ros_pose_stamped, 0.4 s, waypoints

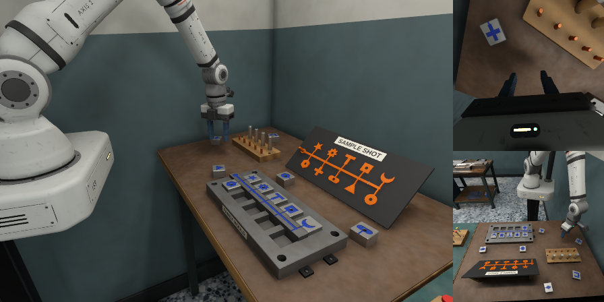R 506 321 69, 1 0 -100, 76 -65 0, 50. Base. Camera 352 -566 400, 18 90 -40, 98 -22 -4
pose: {position: {x: 0.5056, y: 0.3208, z: 0.0690}, orientation: {x: -0.908, y: -0.419, z: -0.003, w: 0.000}}
gripper: {position: 0.0505}
base: {forward: 0.0000, left: 0.0000, turn_left: 0.000}

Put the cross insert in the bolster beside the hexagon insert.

pose: {position: {x: 0.5133, y: 0.4265, z: 0.0623}, orientation: {x: -0.855, y: -0.518, z: -0.003, w: 0.002}}
base: {forward: -0.0001, left: 0.0000, turn_left: 0.001}
